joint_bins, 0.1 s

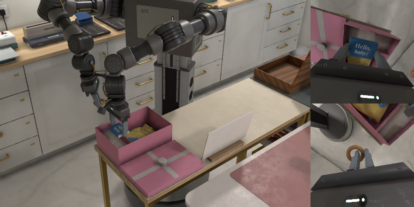R joints 107 21 -122 103 -51 17 58, 505 -130 162, -9 19 -98, 91 41 0, 15. L joints 100 -8 -126 57 -63 28 -49, 616 30 142, -1 0 -100, -47 -88 0, 74. Torso joints 769. Base. Camera 1705 664 1053, -78 -34 -54, -39 92 -1

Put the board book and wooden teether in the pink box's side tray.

128 128 128 128 128 128 128 26 126 123 123 118 128 135 123 164 128 128 128 128
